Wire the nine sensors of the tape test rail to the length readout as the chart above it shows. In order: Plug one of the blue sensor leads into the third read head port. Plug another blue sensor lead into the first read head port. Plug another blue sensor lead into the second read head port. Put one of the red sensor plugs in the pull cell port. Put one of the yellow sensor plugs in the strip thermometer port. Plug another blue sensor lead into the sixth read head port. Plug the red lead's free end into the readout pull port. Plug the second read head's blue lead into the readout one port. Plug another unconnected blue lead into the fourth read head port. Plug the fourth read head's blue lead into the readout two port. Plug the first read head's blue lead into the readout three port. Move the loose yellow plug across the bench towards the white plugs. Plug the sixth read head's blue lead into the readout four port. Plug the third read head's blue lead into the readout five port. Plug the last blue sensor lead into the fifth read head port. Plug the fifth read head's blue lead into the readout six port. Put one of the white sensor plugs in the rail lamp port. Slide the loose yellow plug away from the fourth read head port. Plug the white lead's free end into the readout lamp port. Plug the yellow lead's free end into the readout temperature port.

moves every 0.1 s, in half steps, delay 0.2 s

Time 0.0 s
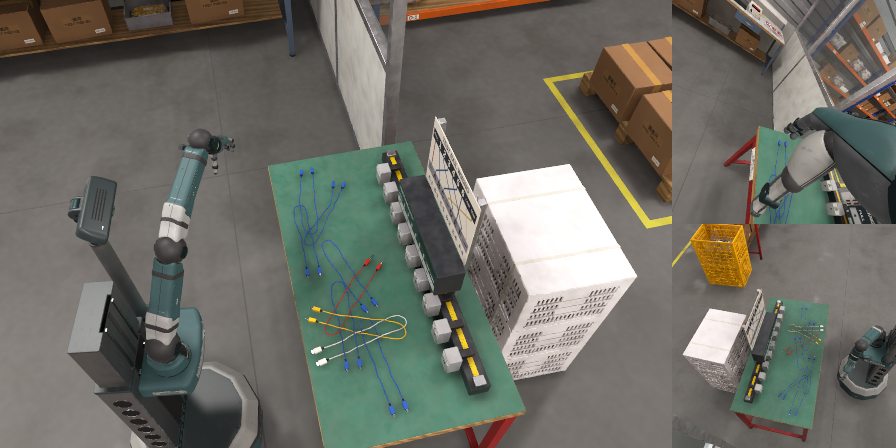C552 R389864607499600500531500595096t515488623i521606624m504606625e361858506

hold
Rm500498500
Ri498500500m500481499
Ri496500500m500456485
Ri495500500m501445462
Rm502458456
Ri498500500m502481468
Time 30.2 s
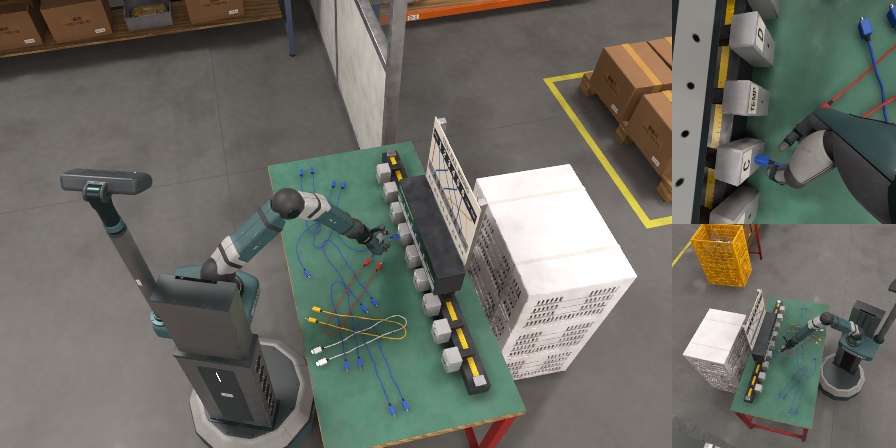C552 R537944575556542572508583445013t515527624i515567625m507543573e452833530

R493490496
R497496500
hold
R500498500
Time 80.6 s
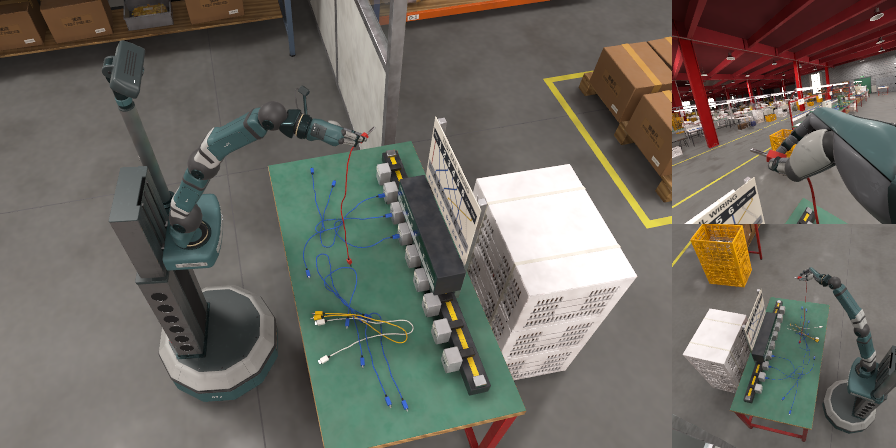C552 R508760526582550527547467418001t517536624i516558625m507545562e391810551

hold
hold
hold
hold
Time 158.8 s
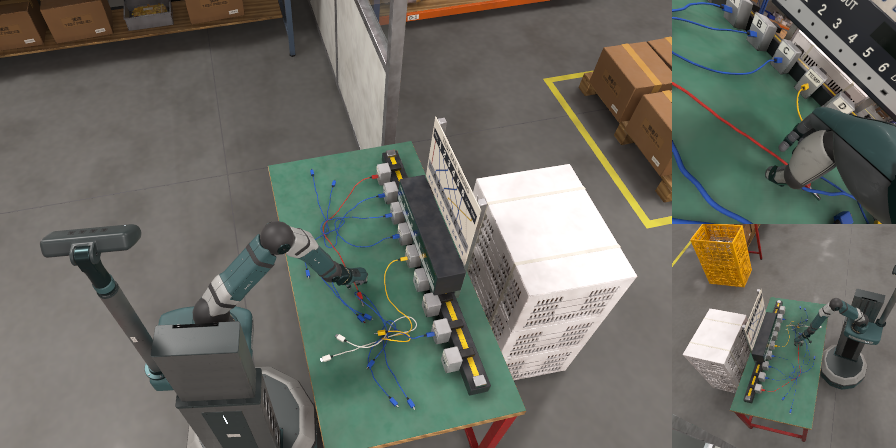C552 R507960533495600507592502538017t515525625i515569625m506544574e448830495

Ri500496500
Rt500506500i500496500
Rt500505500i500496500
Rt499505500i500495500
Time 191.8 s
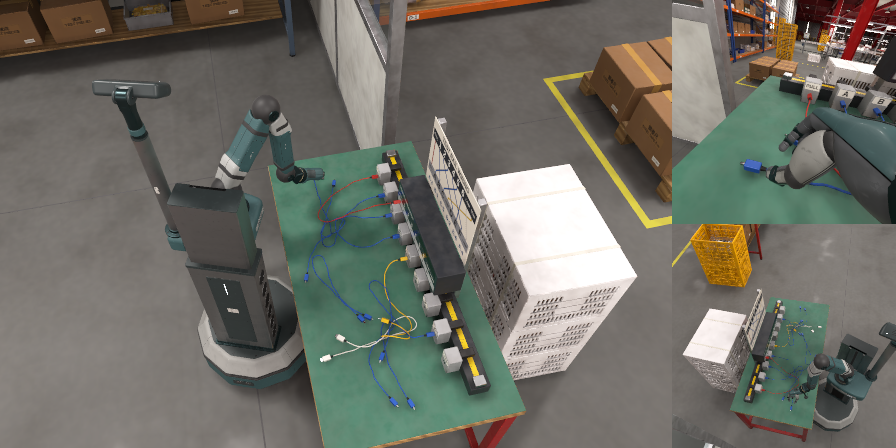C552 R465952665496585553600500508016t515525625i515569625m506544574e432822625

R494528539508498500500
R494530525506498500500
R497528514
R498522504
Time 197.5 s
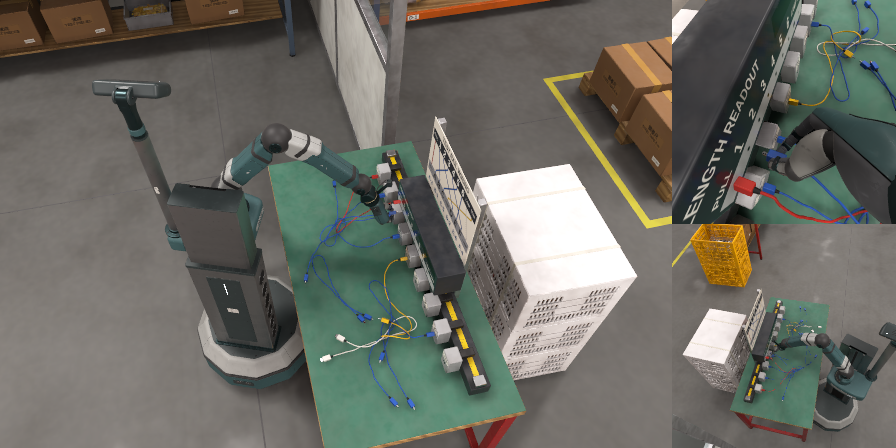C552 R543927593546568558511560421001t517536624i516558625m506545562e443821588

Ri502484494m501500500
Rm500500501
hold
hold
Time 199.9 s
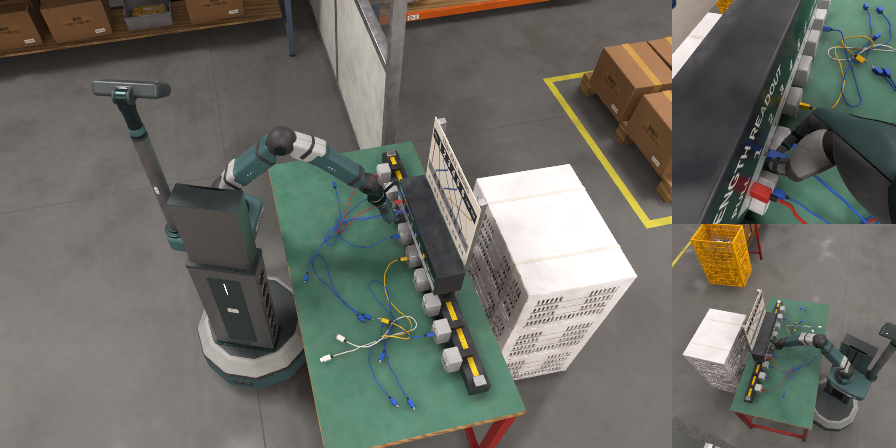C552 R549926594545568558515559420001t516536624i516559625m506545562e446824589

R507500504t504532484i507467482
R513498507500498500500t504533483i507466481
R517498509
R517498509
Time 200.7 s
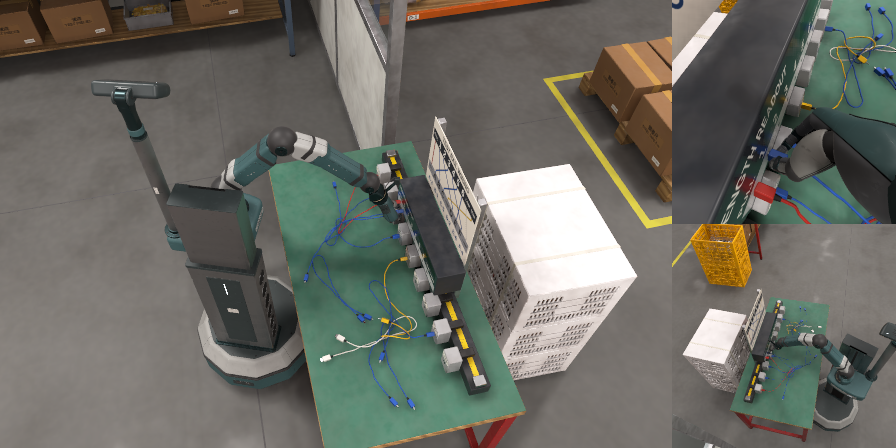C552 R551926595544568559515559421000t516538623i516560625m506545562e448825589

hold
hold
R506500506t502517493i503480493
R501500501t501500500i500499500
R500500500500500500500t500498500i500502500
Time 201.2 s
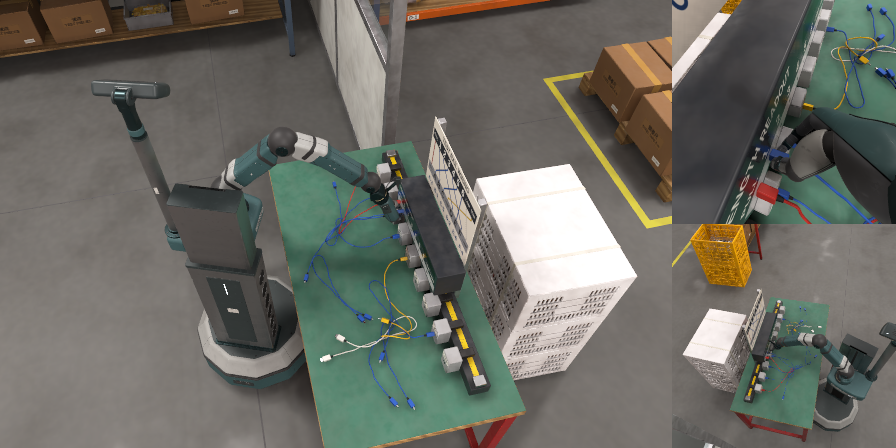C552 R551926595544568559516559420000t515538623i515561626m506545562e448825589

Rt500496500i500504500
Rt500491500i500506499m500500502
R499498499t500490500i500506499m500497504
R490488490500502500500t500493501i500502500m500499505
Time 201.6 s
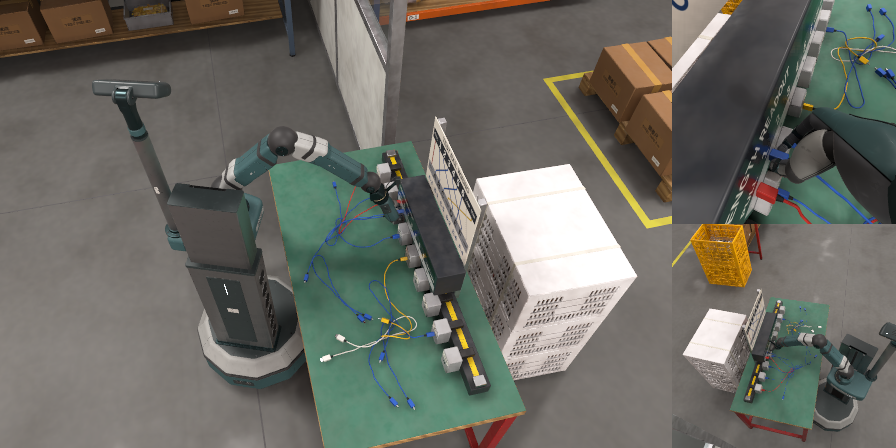C552 R551926595544568559516559420009t515532624i515566625m506545563e448825589

R482474481500504500500m500499508
R472456474500506500500i500498500m500500503
R462448472500506500500m500500502
R464448477500504500500m500500502
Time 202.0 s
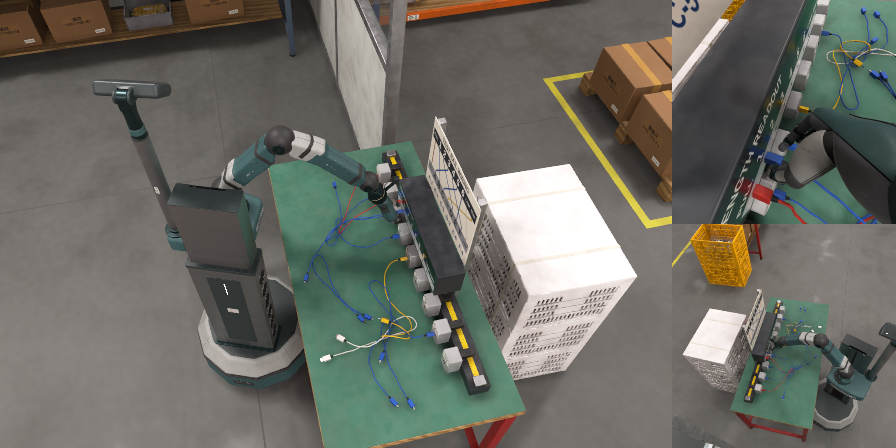C552 R548921591545568558514559420014t515527624i515568626m506543570e443821588

R471456481500504500500m500501503
R480468488m500500502
R487480495m500500502
R493490498m500500502
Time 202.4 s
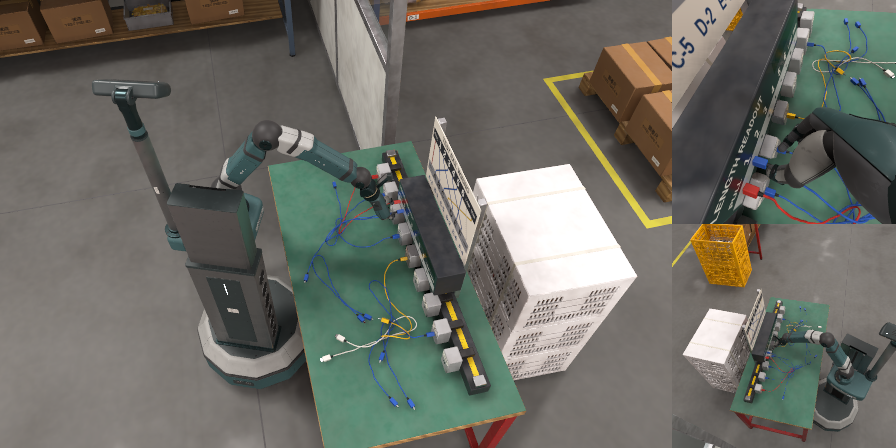C552 R541911587547568556511559420013t515527625i515567625m506543572e435815587

R497494497
hold
hold
hold
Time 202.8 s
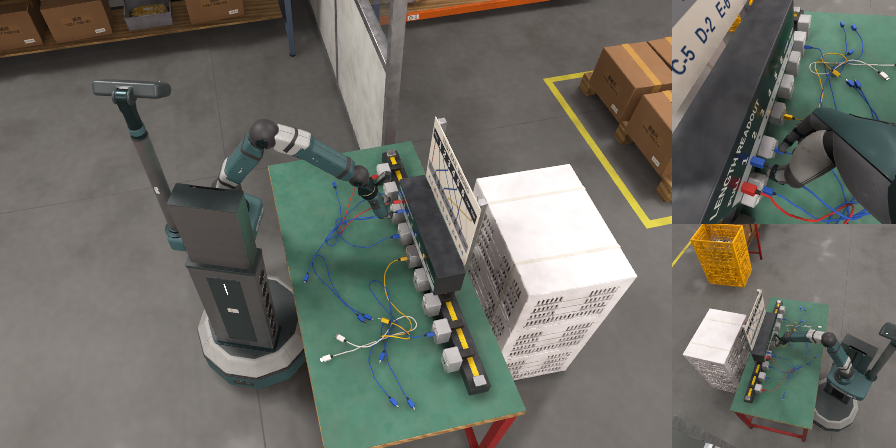C552 R541910586547568556511558420013t515527625i515567625m506543574e433814587

R496510501497496494500t500498500i500502500
R490520501493490490500
R484530504490484487500
R482536504486482483500
R480540502485480481500
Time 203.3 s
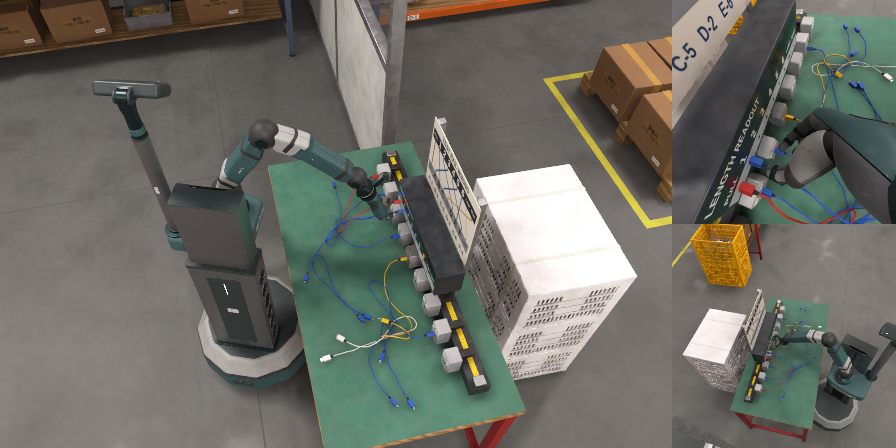C552 R539912587548567556518555419016t515525625i515569625m506544574e433814587

R480538502485480481500
R483534502485482484500
R486528503488486487500
R490520501492492491500
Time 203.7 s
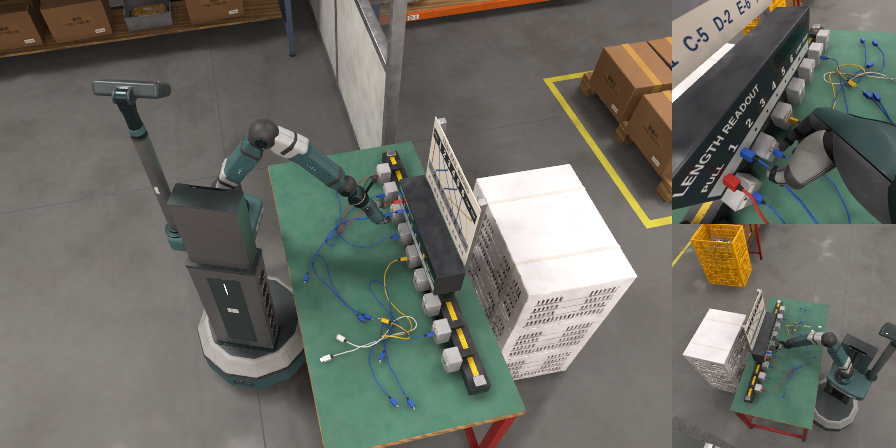C552 R535921587549567556538541417016t515525625i515569625m506544574e433814587

R493514501494494494500
hold
R499504501499498499500
hold
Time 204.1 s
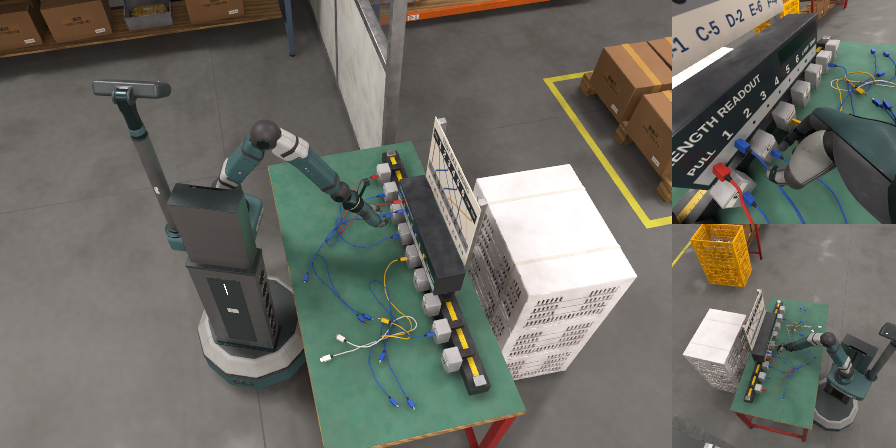C552 R534924587549567555544535418016t515525625i515569625m506544574e435815587

hold
hold
B500500495
B500500483
R499500499 B500500465
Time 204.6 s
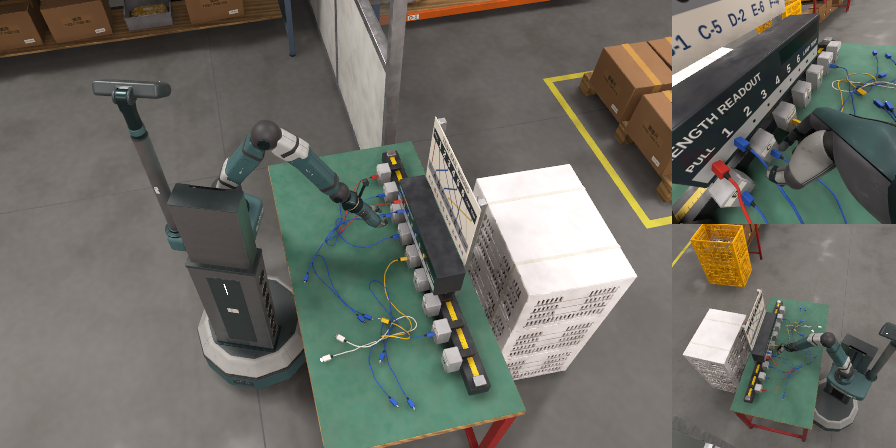C552 R534925587549567555545535418016t515525625i515569625m506544574e435815587

R500500497 B500500449
R500500497 B500500438
B500500434
B500500436
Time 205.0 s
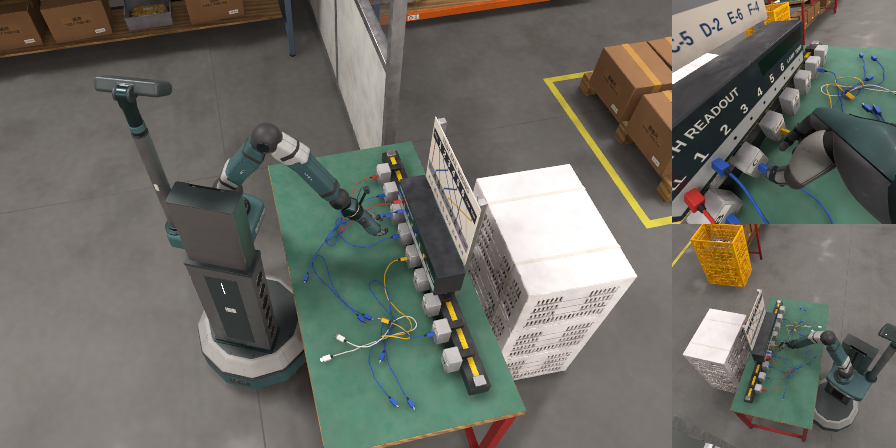C552 R534925567556567548533535412016t515525625i515569625m506544574e436815580

B500500444
B500500457
B500500474
B504500491
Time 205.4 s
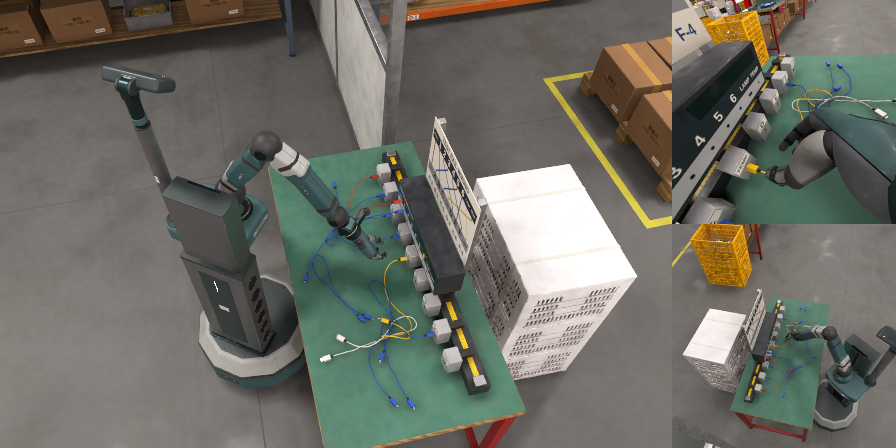C552 R530925543563567538518535408016t515525625i515569625m506544574e436815572

R500500503 B515500500
R501500504 B531500502
B543500500
B549500500
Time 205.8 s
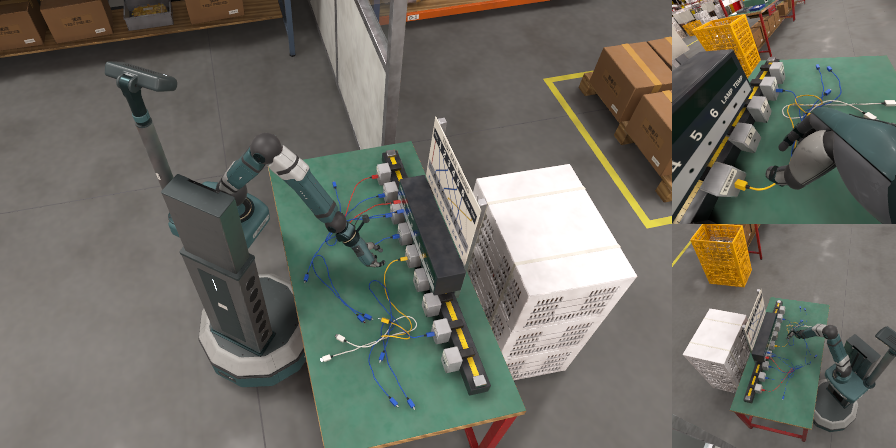C552 R531925544564567537517535408016t515525625i515569625m506544574e439815577

B545500499
B535500500
B518500499
B505500494
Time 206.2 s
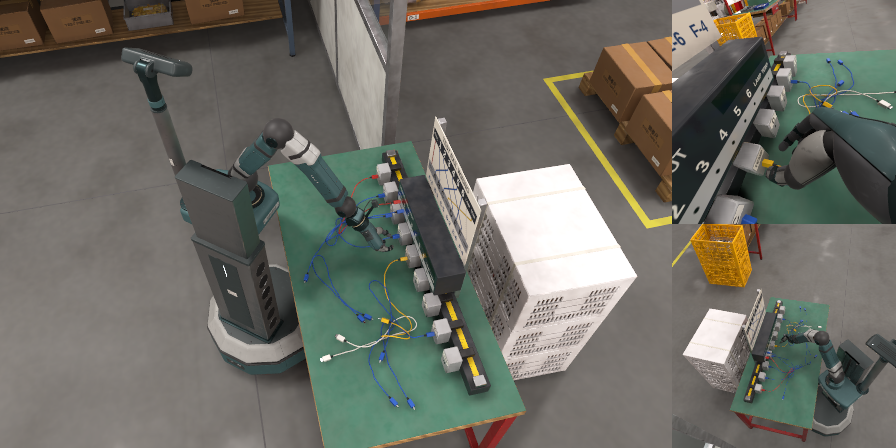C552 R541925563564568537516535408016t515525625i515569625m506544574e447815593

B499500482
B499500466
R501500501 B500500451
B500500439
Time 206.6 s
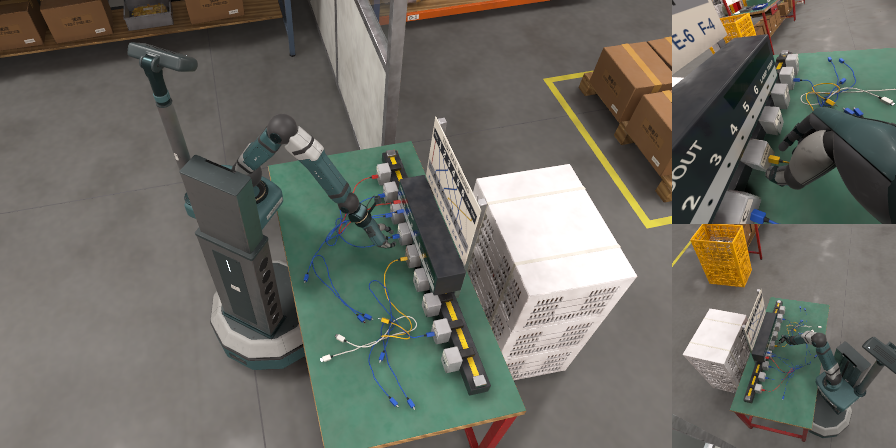C552 R540925556566567534512535407016t515525625i515569625m506544574e447815591

R499500496 B500500431
B499500427
B500500426
B500500429
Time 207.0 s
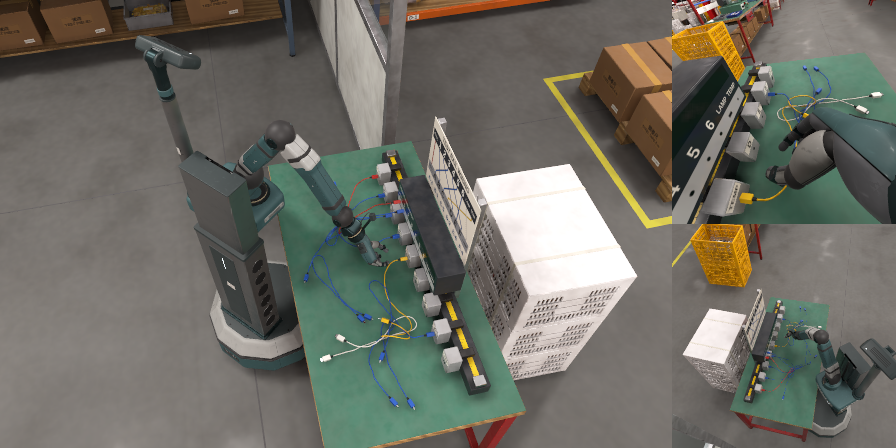C552 R531925534570567522496535406016t515525625i515569625m506544574e445815582

B500500435
B500500446
B500500458
B500500473
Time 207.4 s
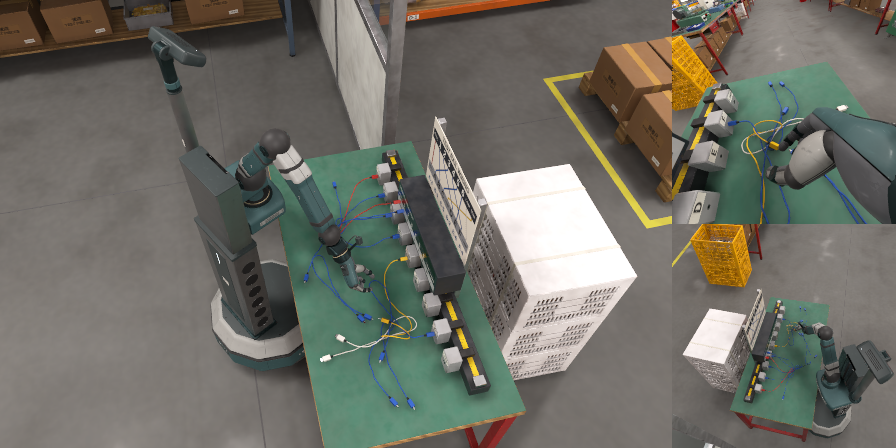C552 R514925507574567507476535409016t515525625i515569625m506544574e441815574

R501500501 B500500488
hold
R500500503
hold
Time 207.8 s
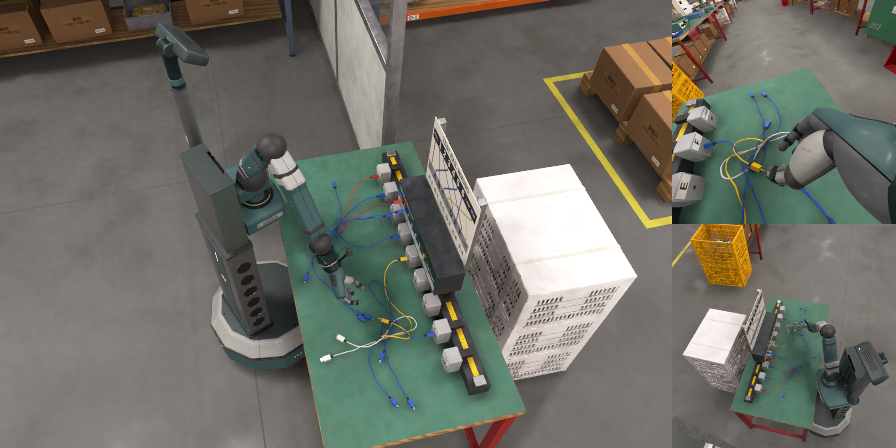C552 R509925501574567503472535411016t515525625i515569625m506544574e440815572

R500498500
hold
hold
hold
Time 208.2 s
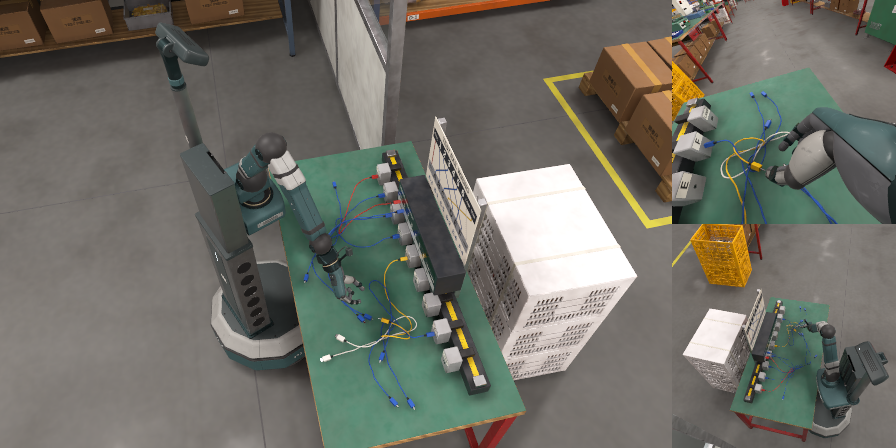C552 R510925501574567503472535411016t515525625i515569625m506544574e440815572

R497510503494496500500
R494520508487492501500
R491530511482486501500
R490536515476484501500
R490540515473484501500
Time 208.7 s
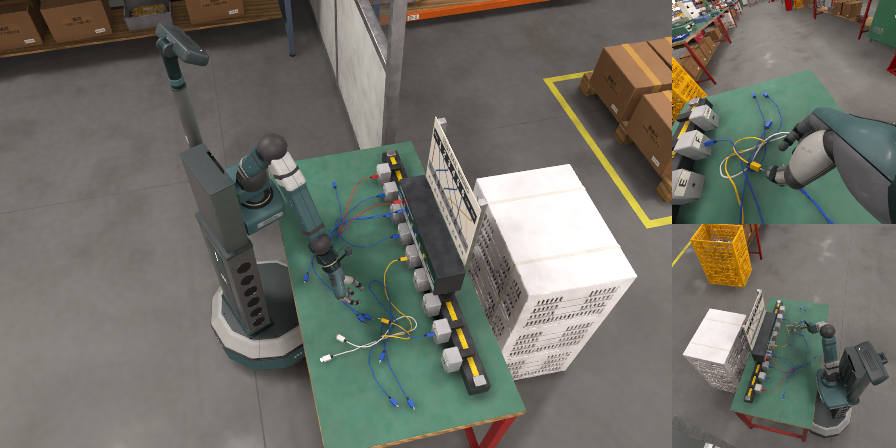C552 R509927502574568502476530408016t515525625i515569625m506544574e441816570

R490542515472484502500
R490550515472484502500
R490560515474488502500
R493566510484492501500
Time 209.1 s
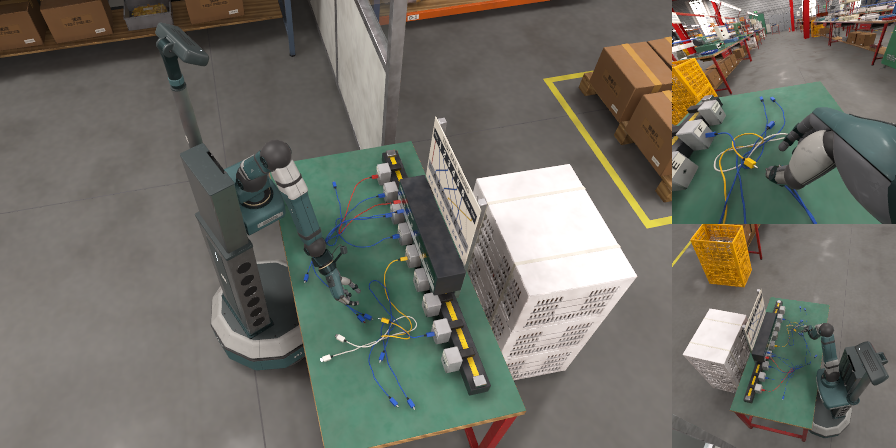C552 R506936505573569497487510401016t515525625i515569625m506544574e446821565

R498562504
R500546500
R499530501500500500500
R499516501
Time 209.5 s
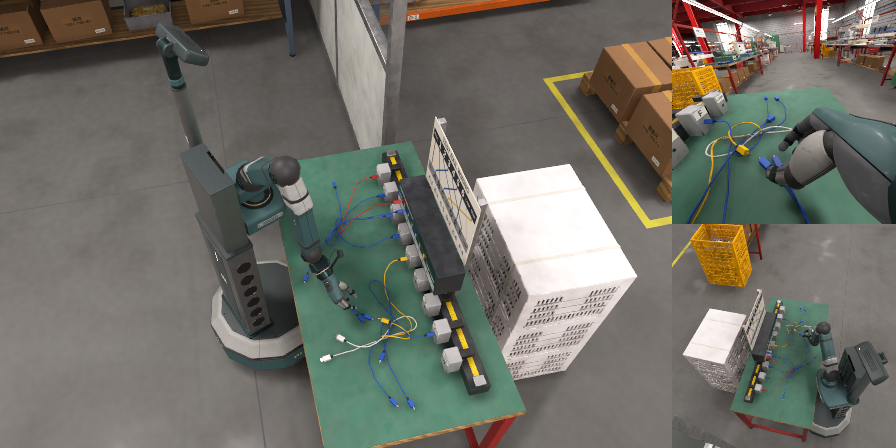C552 R505950507572569494492501400016t515525625i515569625m506544574e452831557

R500508500
hold
hold
hold
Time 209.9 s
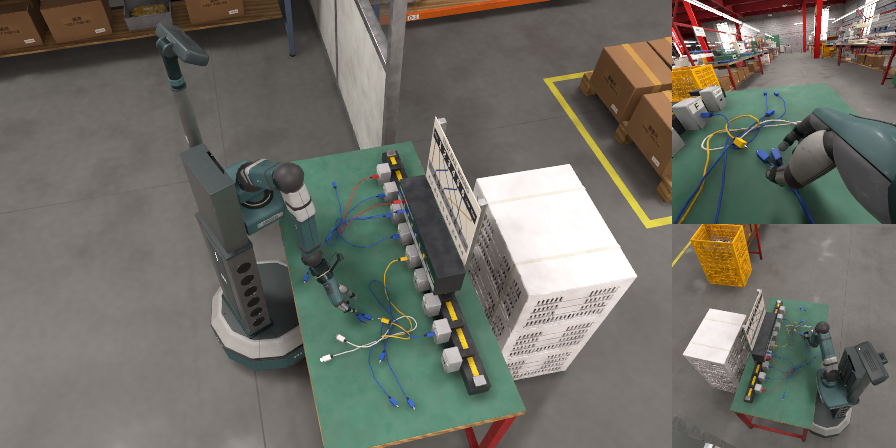C552 R505952507572569494492500400016t515525625i515569625m506544574e453833556

R516506490499500496500
R533514479499500493500
R544520471499500490500
R544524471499500490500
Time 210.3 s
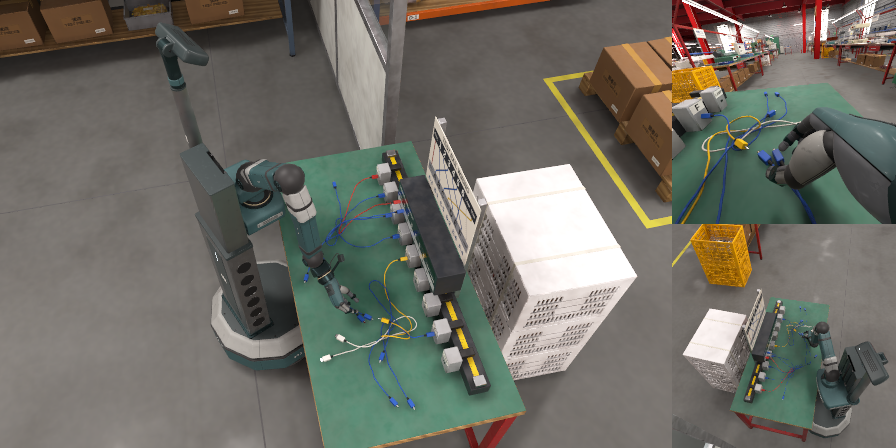C552 R509953505574567494492500400016t515525625i515569625m506544574e455836555

R530528479499502493500
R514530489
R504526496
R500518500500500500500
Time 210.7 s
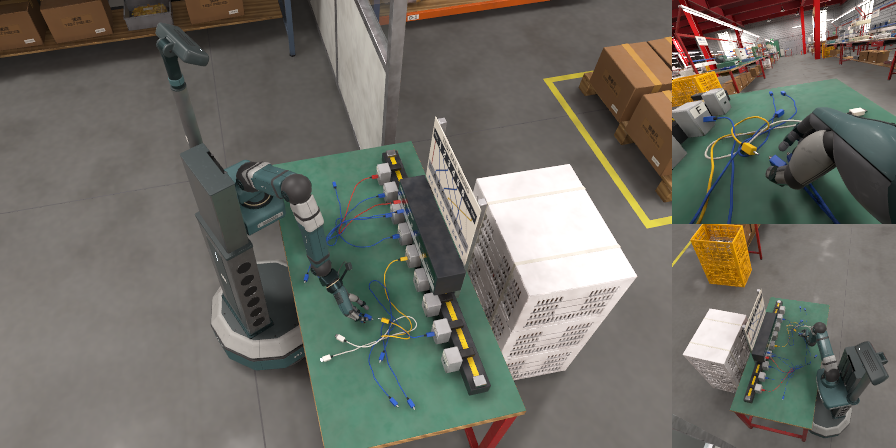C552 R516959501577563493491500400016t515525625i515569625m506544574e459843551

R500512500
R500508500
hold
Ri499500500
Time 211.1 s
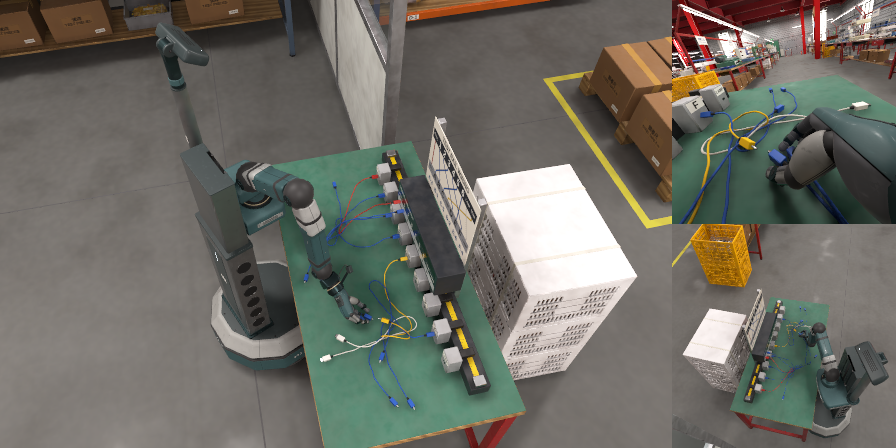C552 R516962500577563493491500400016t515525625i516569625m506544574e460846550

hold
Rm500500501
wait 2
Rt499501500
Rt500505500i500496500
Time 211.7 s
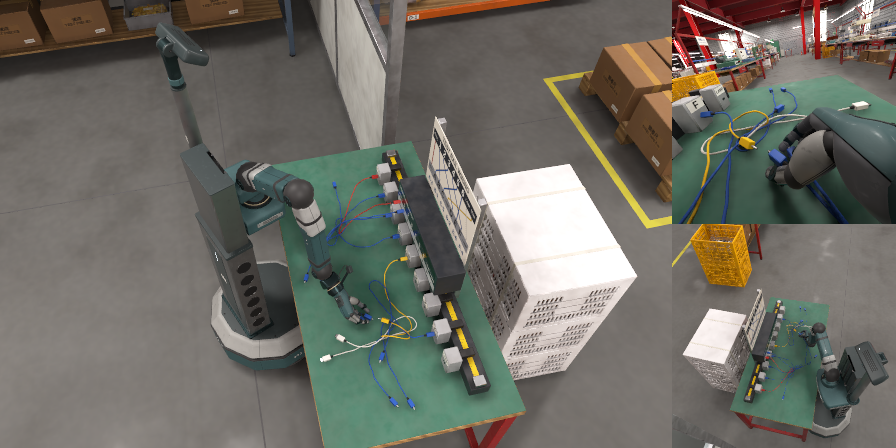C552 R516962500577563493492500400016t515525625i515569625m506543574e460846550

hold
Rt500505500i500496500
Rt500505500i500496500
Rt499504500i500496500
Rt499505500i500496500
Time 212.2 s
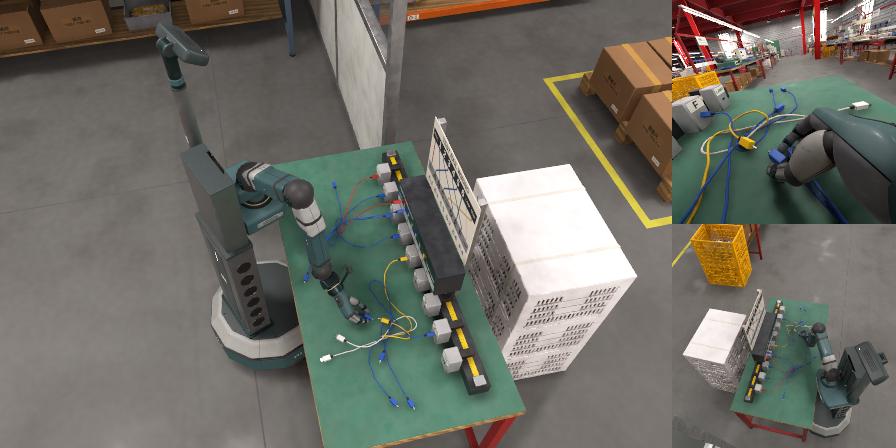C552 R516962500577563493492500400009t516530625i516564625m506543575e460846550

Rt499505500i500501500
Rt499508498i500493498m500500499
Rt501519493i503481493m500500497
Rt502529486i505470486
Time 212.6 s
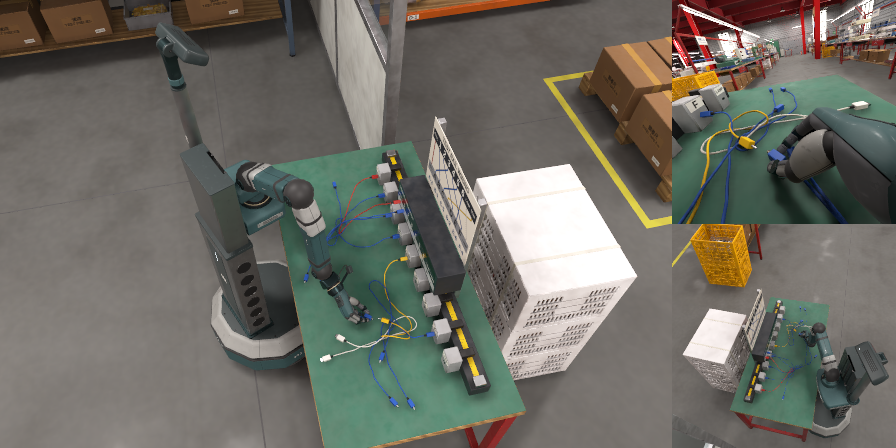C552 R516962501577563493491500400005t517534625i516563626m506544575e460846550

Rt503529486i506469485m500500497
Rt501522490i504475489m500500497
Rt500514495i502482493m500500497
Rt500511496i502485495m500500497
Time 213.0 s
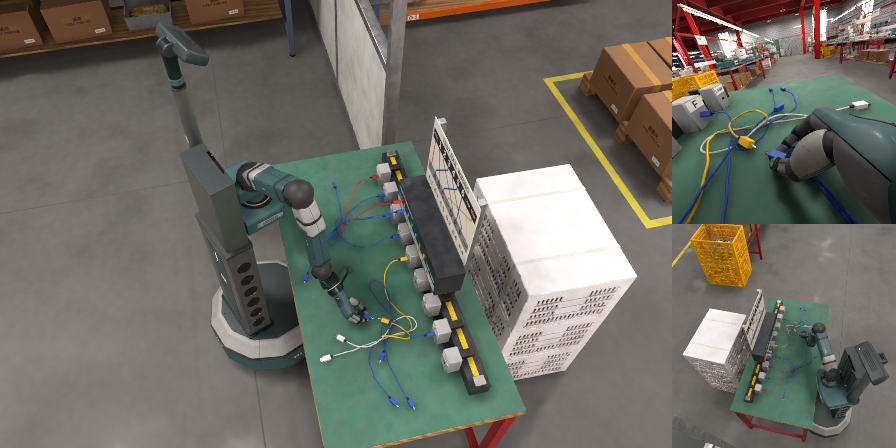C552 R516962501577563493491500400000t516537624i516560625m506544571e460846550

Rt501514495i503483494m500500497
R500486500t502519493i504479492m500500497
R500462500t502522491i504476489m500500497
R504430504499498499500t501515495i502483494m500500497
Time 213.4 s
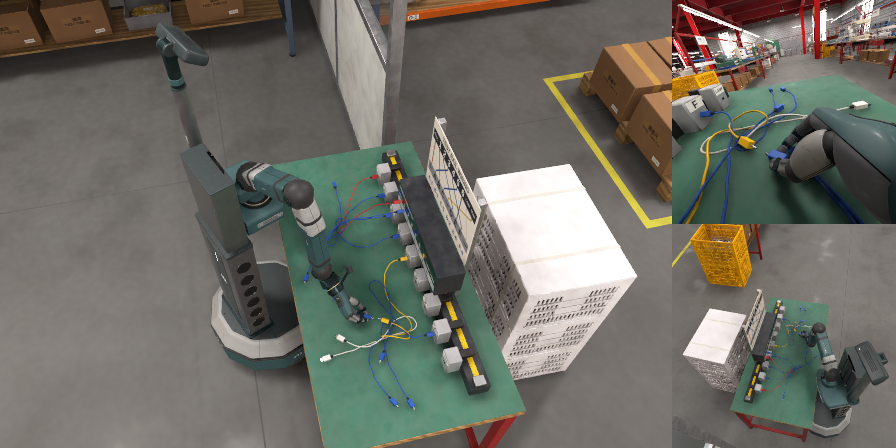C552 R516962501577563494491500400001t516536624i516560625m507544568e460845551

R511408514497496500500t502512496i500486495m500500497
R530408532494488503500t504512496
R550424552489480505500t505513496m500501498
R565452568486474505500
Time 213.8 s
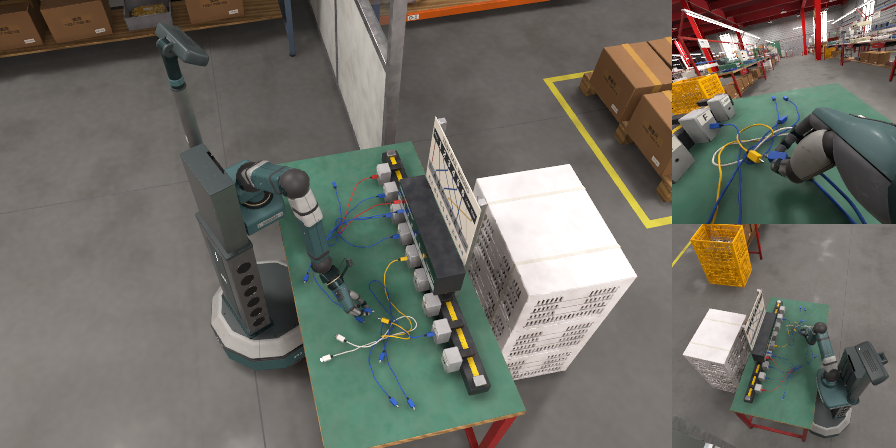C552 R517947502577563494493499400001t514536624i517560625m507544564e455832559

R573480576483470505500t504516494i502482493
R575512578483470505500t504515495i502484494
R576536574484472504500t504518493i503481492
R577554562489476503500t504521492i504478491
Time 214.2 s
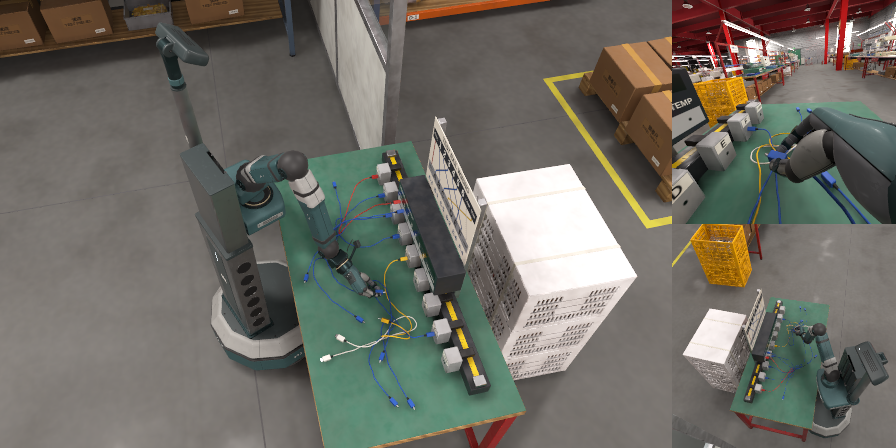C552 R532939519575567502515486402001t516536624i516560625m507545562e460829567

R577562545493482501500t503524490i504475489
R567558530496486498500t504527488i505473487
R549544517499492499500t504530486i505470485
R531526509
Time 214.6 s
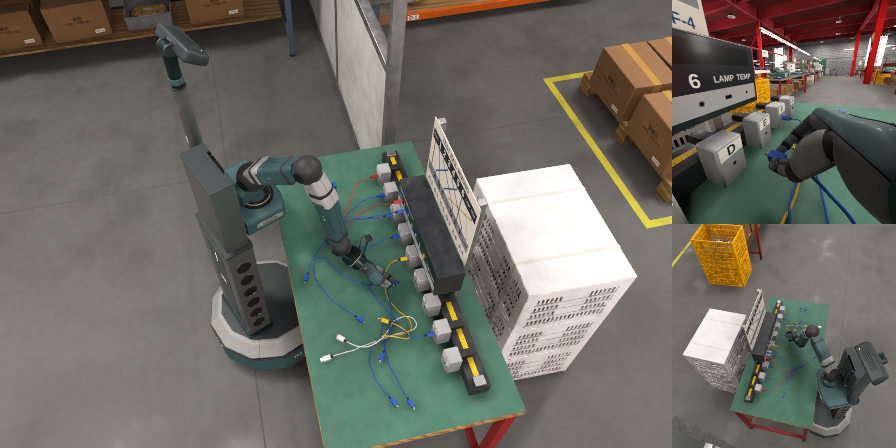C552 R547951529573568508529480406001t516536624i517559625m507545562e471841567

R518514505500498500500
R510508502t503523490i504477489
R506504500t502515495i503484494m500501499
Rt502512496i501486495
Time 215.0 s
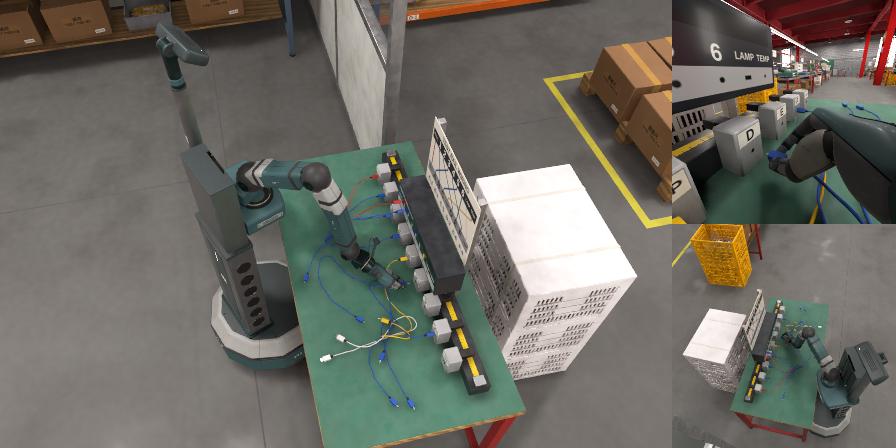C552 R551955530573568510531480407001t517536624i517559625m507545562e475846567

hold
Rm500500501
hold
R500500500500500500500
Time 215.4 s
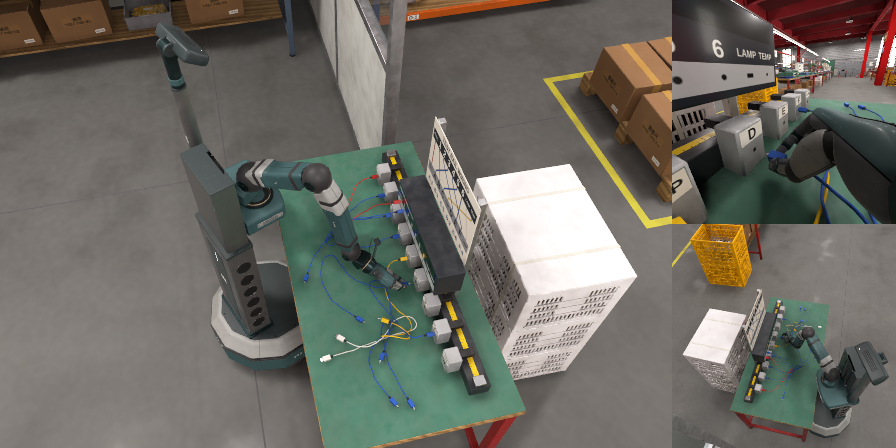C552 R552955530573568510531480407002t517536624i516559625m507546561e475846567

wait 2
R506500500
R513498502500498500500
R518498502
R518498502503498500500
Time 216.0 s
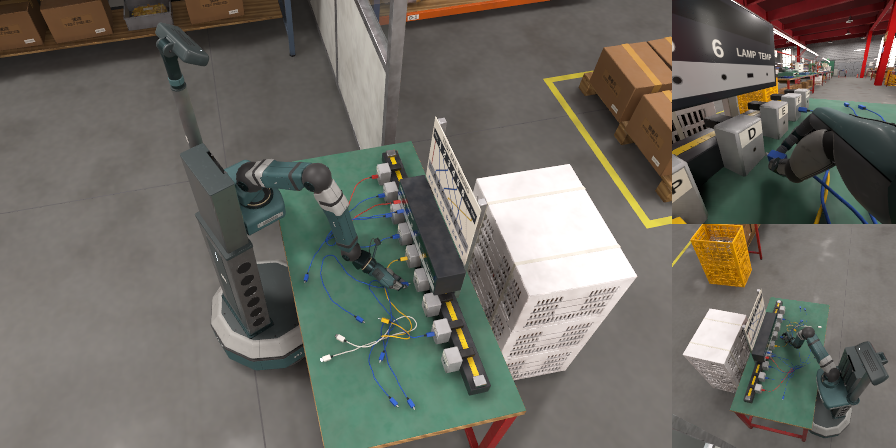C552 R552955530573568510532480407002t517536624i516559625m507546562e475846568

R518500502504500502500
R517500503506500500500
R514500503504500502500
R511500503504500502500
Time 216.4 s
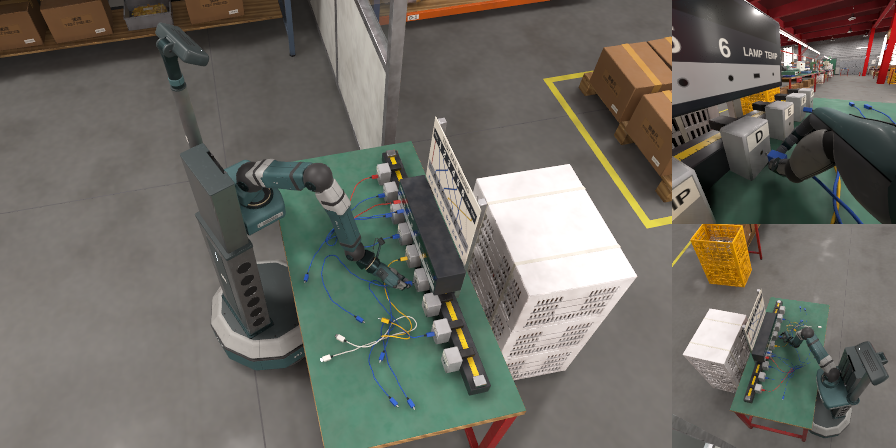C552 R556955531572568512532482407002t517536624i516559625m507546562e476847568

R511500503t503517494i503483493
Rt504520492i504480491
R504500502t503523491i504477490
Rt503526488i505475488
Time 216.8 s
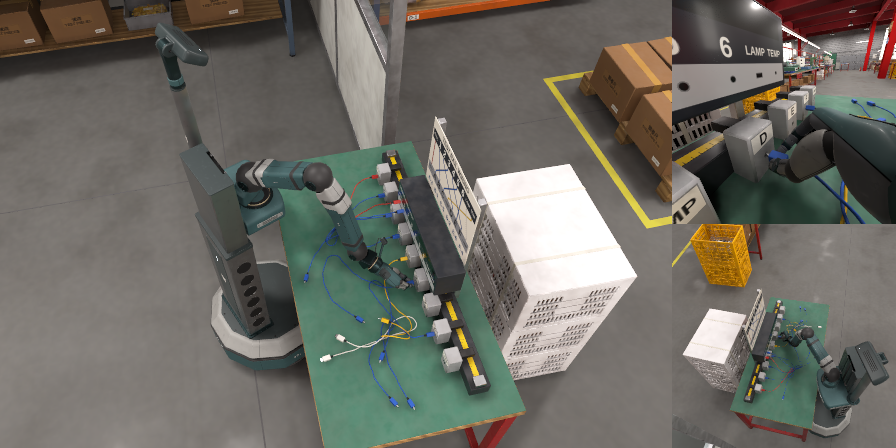C552 R558955531572568514532485407002t517536624i516559625m507546562e476847569

Rt503529487i504472486
Rt503530486i504470485
Ri506471485
hold
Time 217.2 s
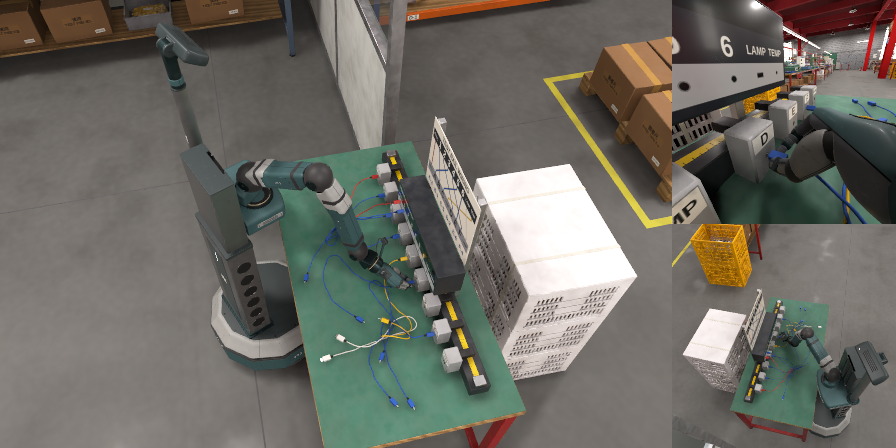C552 R558955532572568514532485407000t517537624i516559625m507546563e476847569

R506500503t504532484i507469483
R510500504500498500500i507468482
R513500507
R517502509500498500500
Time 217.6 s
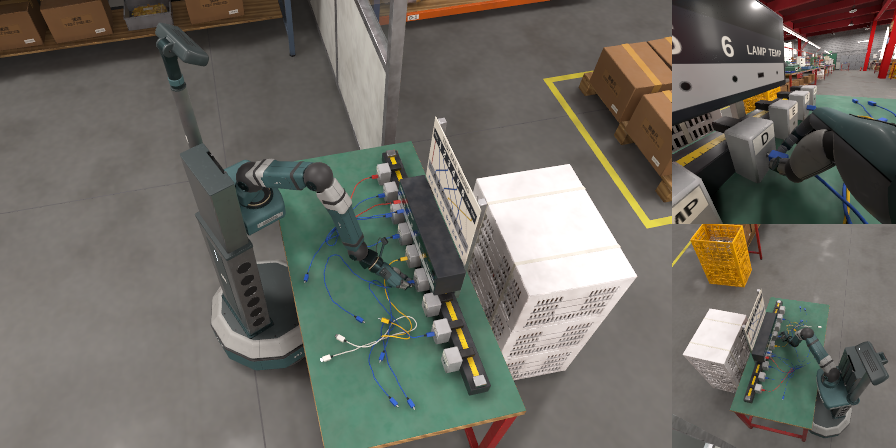C552 R558955532572568514533485407001t517537624i516559625m507546563e476847569

R520502509
R521502510500496500500
R515502510
Rt504533483
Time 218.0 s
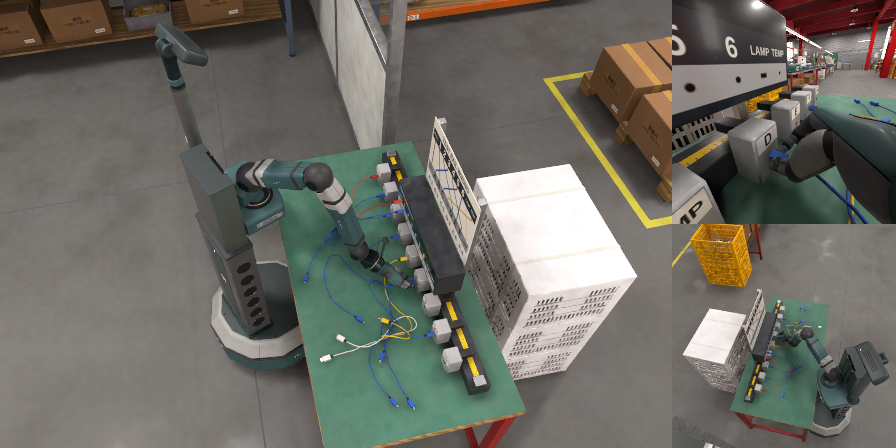C552 R560955532572568515533485407000t516537624i516559625m507546563e477847569

hold
hold
R507500504t503524490i505476490
R503500500500500500500t500507498i501492498
R501500501t500499500i500501500
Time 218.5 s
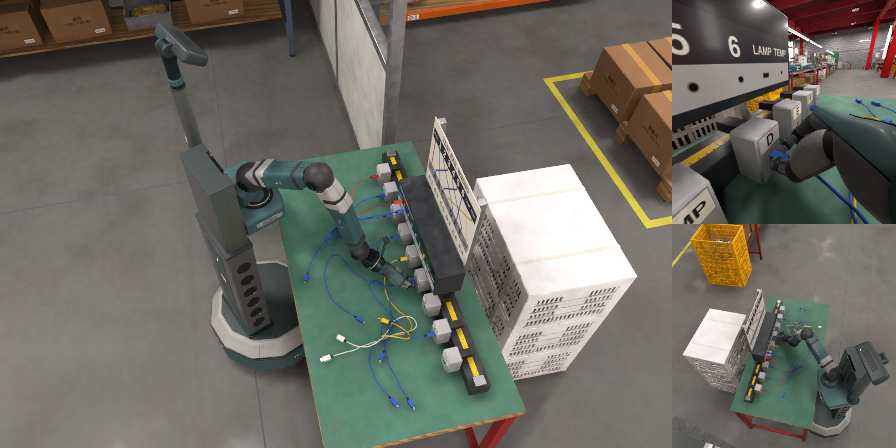C552 R560955532572568515533485407000t516537623i516560625m507546563e477847570

R503500503t500497500i500503500
Rt500494500i500505500
R500500500500500500500t500491500i500506500m500501503
R486488497500502500500i500507500m500499505
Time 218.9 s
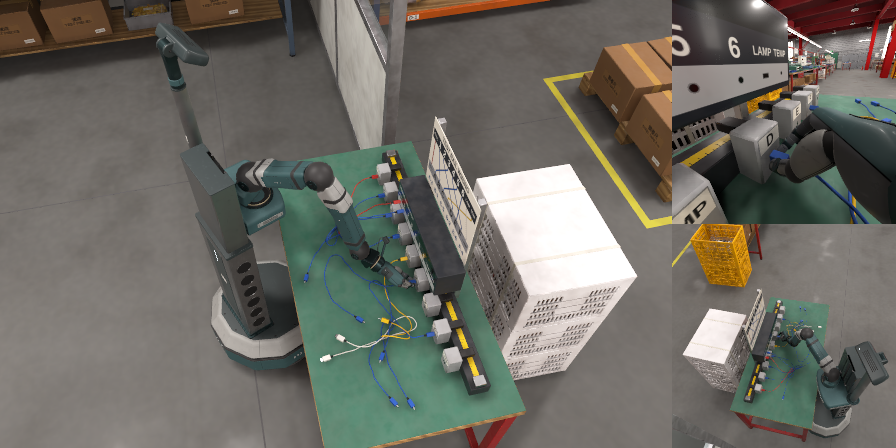C552 R560955533572568515533485407005t516535624i515563625m507546563e477847570

R472474494500504500500i500504500m500498508
R459456492499504499500i500499500m500499505
R455446493500506500500m500500505
R458448493m500500502
